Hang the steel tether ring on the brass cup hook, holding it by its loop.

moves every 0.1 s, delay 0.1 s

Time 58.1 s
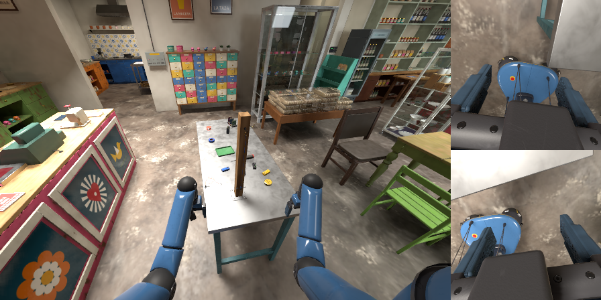C537 R590685358500600500600500510094e566650286 L461684355500600500600500510094e451650279

hold
B501499500
B505497500
B510494500
B514491500
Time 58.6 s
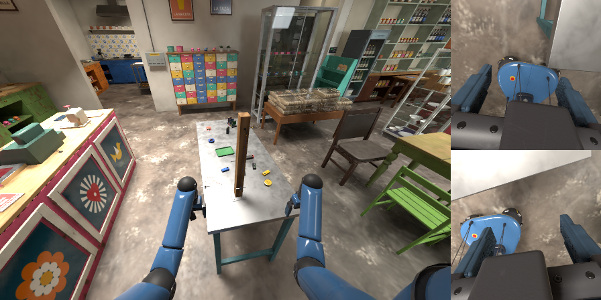C537 R591684359500600500600500510094e566650287 L462684355500600500600500510094e451650280

B519488500
B523486499
B526484499
B528482500
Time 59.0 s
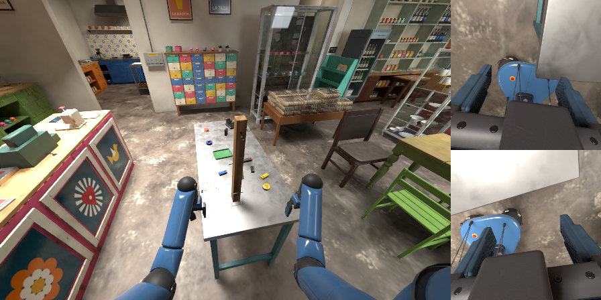C537 R590684358500600500600500510094e565650285 L461684355500600500600500510094e450650278

B531480500
B532480500
B533479499
B534479499
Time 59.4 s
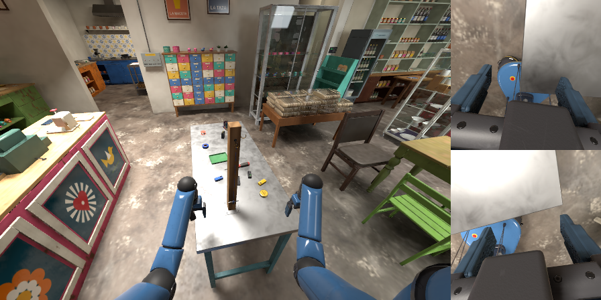C537 R590684358500600500600500510094e566650286 L461684355500600500600500510094e451650279

R500500500 B534479500
B532480500
B529481500
B527483499
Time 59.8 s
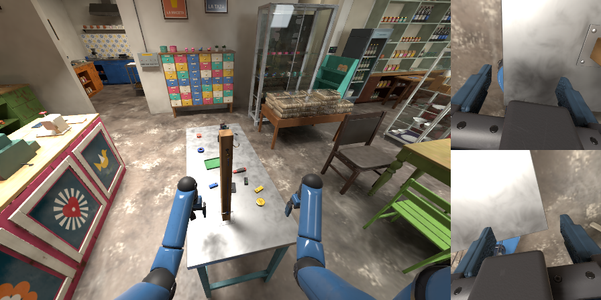C537 R590685358500600500600500510094e565650284 L461685355500600500600500510094e450650277

B524485499
B521487500
B517490500
B513492500
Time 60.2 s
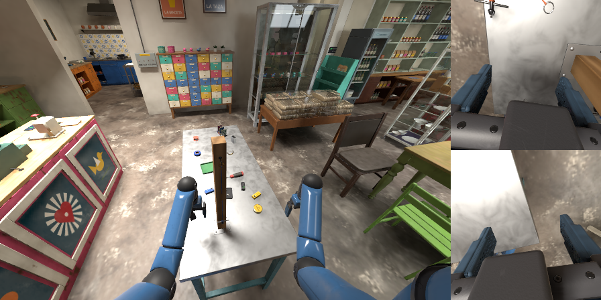C537 R590685358500600500600500510094e566650286 L461685355500600500600500510094e451650279

B508495500
hold
hold
hold
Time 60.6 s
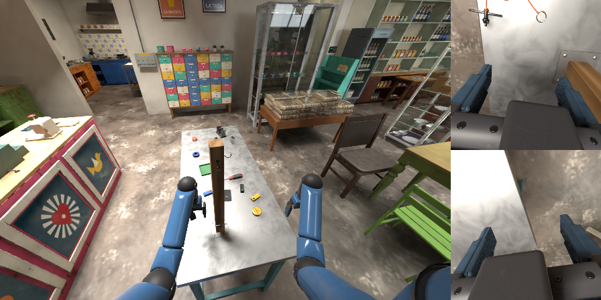C537 R590685358500600500600500510094e566650286 L461685355500600500600500510094e451650279

hold
hold
hold
hold
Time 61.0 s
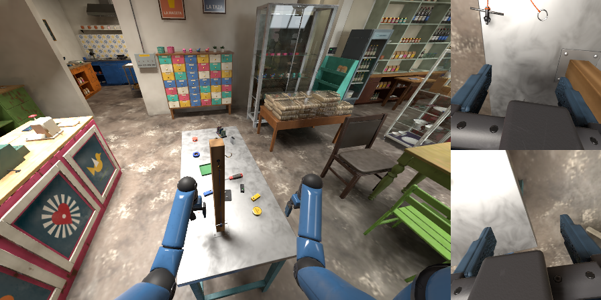C537 R590685358500600500600500510094e566650286 L461685355500600500600500510094e451650279

hold
hold
L500500502500506500500
L501500507500514500492
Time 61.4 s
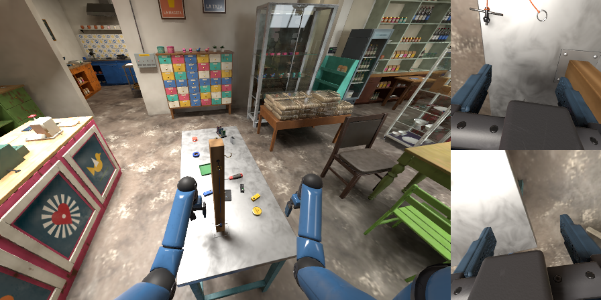C537 R590684358500600500600500510094e566650286 L461685355500600500600500508094e451650279

L501501514500525500500
L502503519500535500475
L502505522500542500500
L502508523501546500473
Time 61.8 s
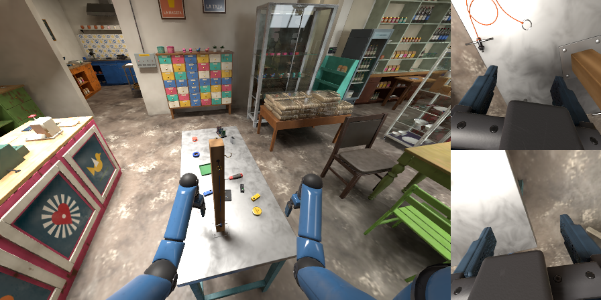C537 R590685358500600500600500510094e566650286 L462686363500600500590500457069e452645286

L502511522501547500500
L502513519500547500484
L502517516500548500500
L502520513501547500497
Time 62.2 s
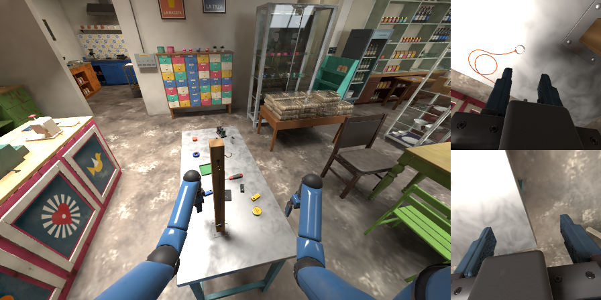C537 R590684358500600500600500510094e566650286 L463693372500600499538499408039e453640293

L501521509501544500500
L500519505500540500500
L500514502500529500500
L500508500501517499500
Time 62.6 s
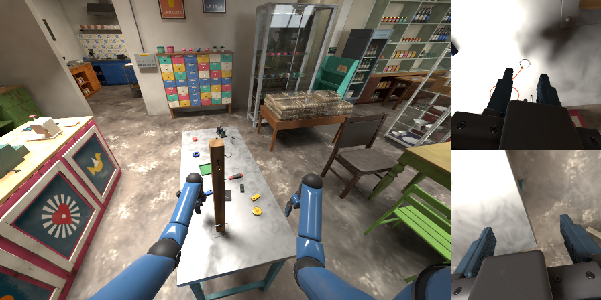C537 R590685358500600500600500510094e566650286 L463701375500600499481499402036e453638296

L500504499501508500500
hold
L500500500500500500500
hold
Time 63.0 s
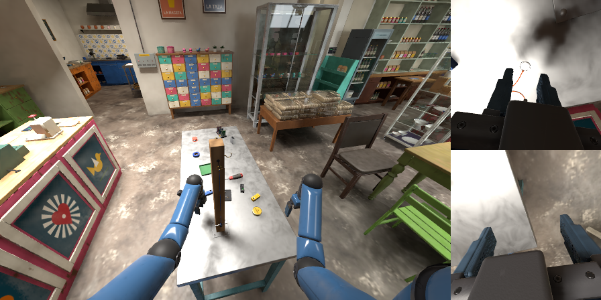C537 R590685358500600500600500510094e566650286 L463702375500600500474500404036e453638295

hold
L500503500
L500507500500500500495
L501513500
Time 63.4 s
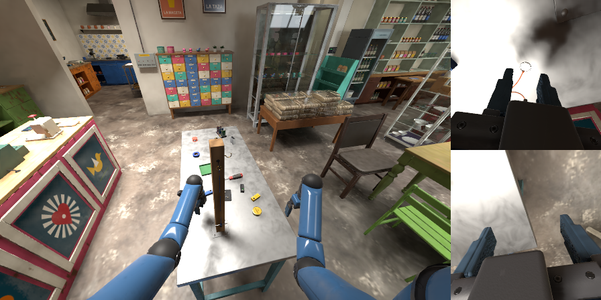C537 R590685358500600500600500510094e566650286 L463703375500600500474500403036e453638296

L501518501500499500500
L500517500
L500512500
L500508500
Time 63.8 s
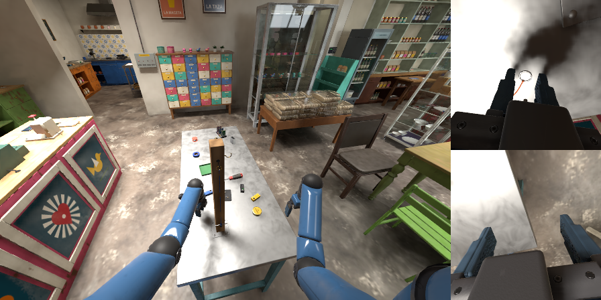C537 R590685358500600500600500510094e566650286 L464710375500600499475499403031e453637297

L500505500
hold
hold
hold
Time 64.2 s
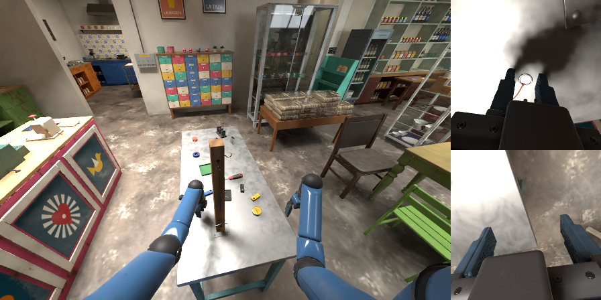C537 R590685358500600500600500510094e566650286 L464712375500600500475500403031e453636298

L500501500500500500494
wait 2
L500501500500500500494
L500501500500500500494
L500501500500500500494
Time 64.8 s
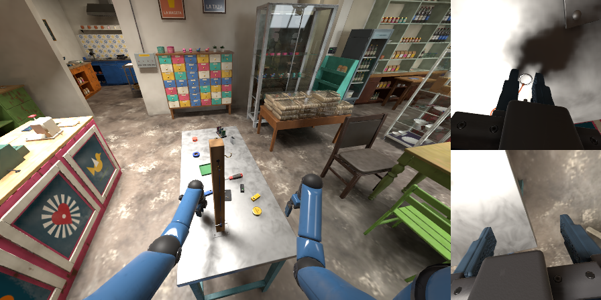C537 R590685358500600500600500510094e566650286 L464712375500600500475500403022e453636298

L500501500500500500494
hold
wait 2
L499497500503501500500
L497491500508501501500
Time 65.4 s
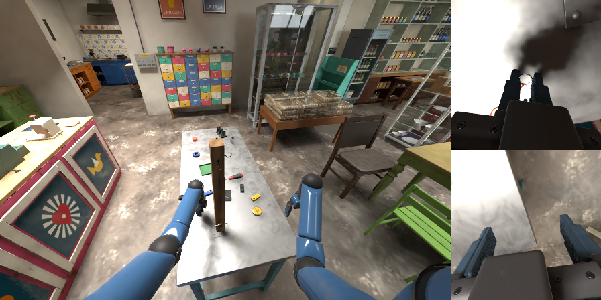C537 R590685358500600500600500510094e566650286 L464712375500600501474501403019e453638296

L494480500514498503500
L491470500518494505500
L489463500521491505500
L485454501526486505500
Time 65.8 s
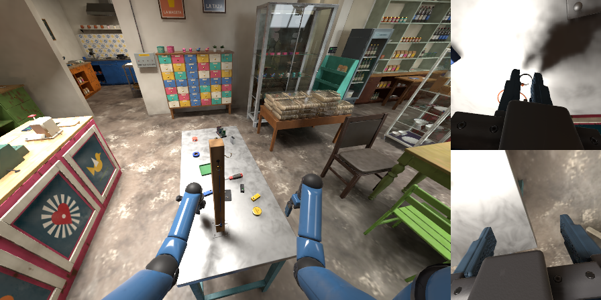C537 R590685358500600500600500510094e566650286 L461702375494597523479521405019e452649280

L482447501530481504500
L480444502532478501500
L480444502533478498500
L481445502533478496500
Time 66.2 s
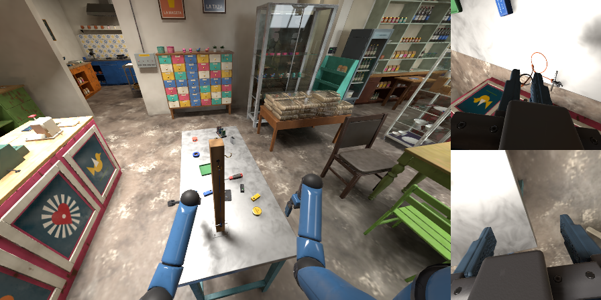C537 R590685358500600500600500510094e566650286 L454682376481581555500557418019e451655267

L482446502533478493500
L484445502533479490500
L487447501532480488500
L491453501528482488500
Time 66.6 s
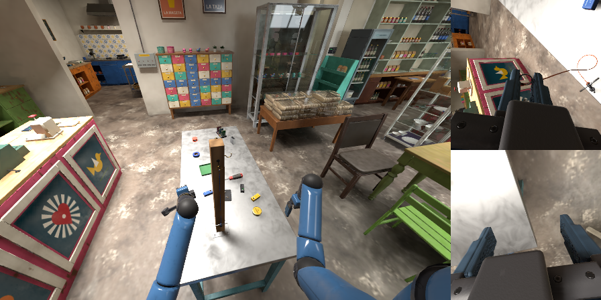C537 R590684358500600500600500510094e566650286 L445655376463546581533588465019e450659256

L495463501524486488500
L498475501517491491500
L499486500509495495500
L500493500504498498500
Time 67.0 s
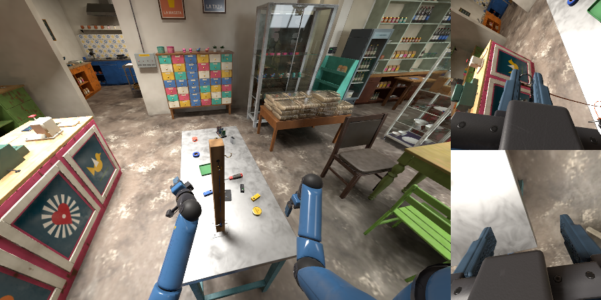C537 R590685358500600500600500510094e566650286 L443642376454528584550587498019e451658256

L500498500
hold
hold
hold
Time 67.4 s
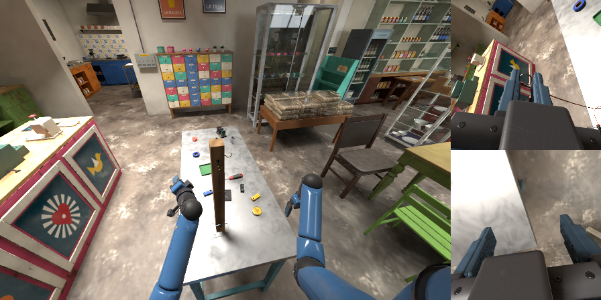C537 R590685358500600500600500510094e566650286 L443640376453526585551586502019e451658257

hold
hold
hold
hold
